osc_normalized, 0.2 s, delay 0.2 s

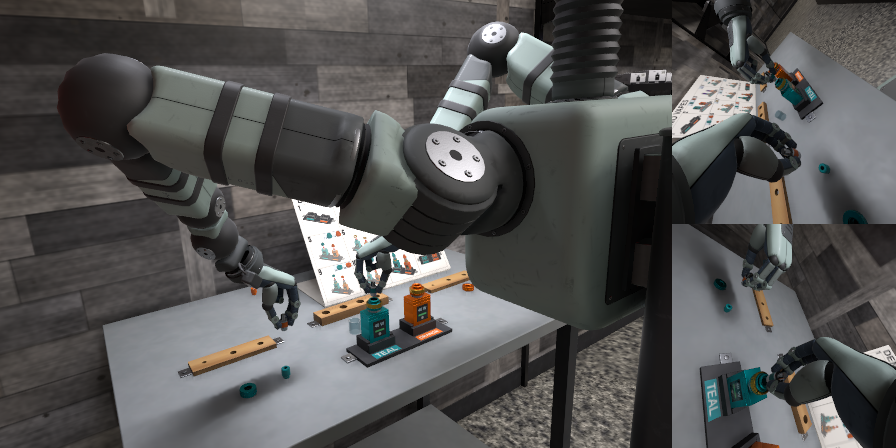R 403 61 131, 4 0 -100, 81 59 4, 7, tips 13 29 104, 20 49 105, 6 48 105, -9 36 47. L 411 250 115, -1 -1 -100, -26 97 -1, 7, tips 12 -29 104, 20 -49 105, 5 -48 104, -9 -36 47. Base. Camera -240 497 451, 85 -48 -24, -50 -86 -7

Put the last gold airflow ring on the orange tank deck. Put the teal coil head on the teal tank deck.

[0.001, -0.002, -0.019, 0.000, 0.000, 0.000, 1.00, 0.000, 0.000, 0.000, 0.000, 0.000, 0.000, 0.000, 0.000, 0.000, 0.000, 0.000, 0.000, 0.000, 0.000, 0.000, 0.000, 0.000, 0.000, 1.00, 0.000, 0.000, 0.000, 0.000, 0.000, 0.000, 0.000, 0.000, 0.000, 0.000, 0.000, 0.000, 0.000, 0.000, 0.000]
